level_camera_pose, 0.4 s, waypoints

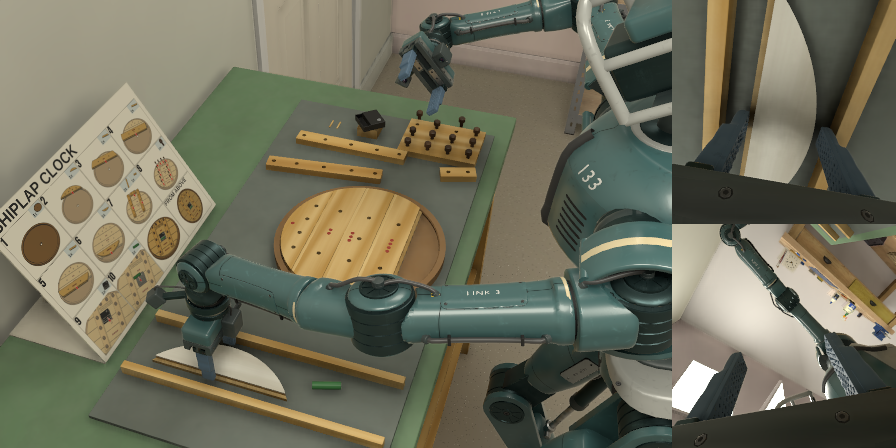R 140 787 1200, -24 0 -97, 62 77 -15, 76. L -204 1024 793, 0 100 0, 33 0 94, 65. Base. Camera 1054, -1 68 73, 100 1 0
R535697550476500403562577485076 L449756448500600500533500594065 B500500500

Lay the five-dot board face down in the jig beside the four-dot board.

L449757448500600500533500594025
